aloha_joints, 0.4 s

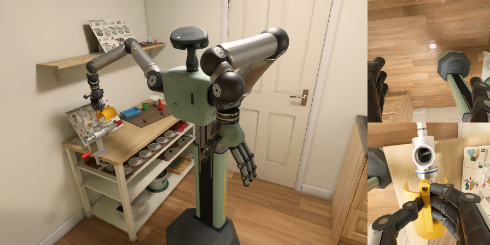R joints 24 128 -56 96 -61 31 160, 217 -709 319, -2 0 -100, 16 -99 0, 5, tips 0 -15 144, 23 10 146, 0 8 146, -23 9 147. L joints -20 141 17 88 -78 48 -159, 495 459 489, 0 0 -100, 0 -100 0, 126, tips 0 76 145, 23 -74 147, 0 -74 147, -23 -74 147. Torso joints 846. Base. Camera 976 727 886, -68 -60 -42, -64 77 -5
[-0.351, 2.467, 0.297, 1.544, -1.364, 0.829, -2.772, 1.00, 0.000, 0.076, 0.145, 0.023, -0.074, 0.147, 0.000, -0.074, 0.147, -0.023, -0.074, 0.147, 0.418, 2.230, -0.976, 1.683, -1.059, 0.534, 2.789, 0.04, 0.000, -0.015, 0.144, 0.023, 0.010, 0.146, 0.000, 0.008, 0.146, -0.023, 0.009, 0.147, 0.846, 0.000, 0.000, 0.000]

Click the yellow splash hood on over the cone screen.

[-0.352, 2.468, 0.298, 1.544, -1.364, 0.830, -2.773, 1.00, 0.000, 0.076, 0.145, 0.023, -0.074, 0.147, 0.000, -0.074, 0.147, -0.023, -0.074, 0.147, 0.450, 2.203, -1.023, 1.722, -1.022, 0.458, 2.823, 0.00, 0.000, 0.021, 0.121, 0.023, -0.016, 0.132, 0.000, -0.010, 0.137, -0.023, -0.014, 0.135, 0.846, 0.000, 0.000, 0.000]
